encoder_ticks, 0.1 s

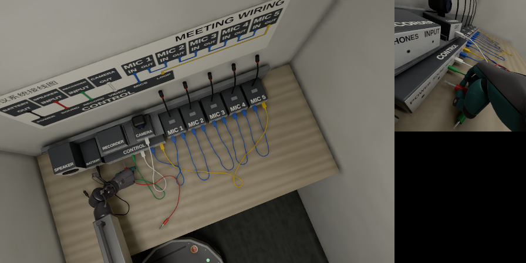R joints -3 70 191 -46 -62 120, 765 -78 13, 35 -2 -94, -1 -100 2, 0, tips 17 37 104, 19 58 103, 7 32 76, -8 29 71, -16 29 63. Torso joints 699. Base. Camera 560 -367 1404, 17 -7 -98, -42 -91 0
2011,2849,191,1526,1345,3417,0,17,37,104,19,58,103,7,32,76,-8,29,71,-16,29,63,699,0,0,2048

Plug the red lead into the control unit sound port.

2013,2851,196,1535,1346,3410,0,21,56,91,24,40,90,7,32,77,-8,29,69,-15,29,64,699,0,0,2048
